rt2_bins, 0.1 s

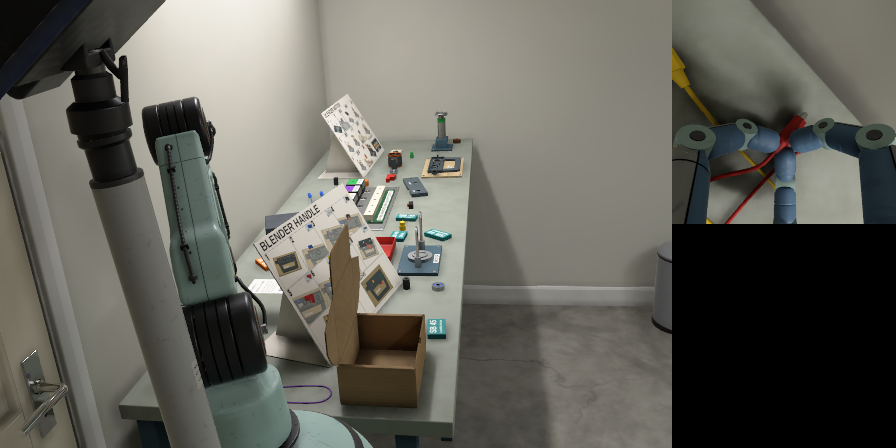R 268 -440 872, 44 -14 -89, 18 -96 24, 8, tips 0 -13 131, 13 7 130, -7 6 131. Base. Camera -396 795 1629, 22 -91 -34, -97 -21 -9

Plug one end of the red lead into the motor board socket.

0 128 128 133 128 128 128 255 128 128 128 129 129 129 127 129 129 128 128 128
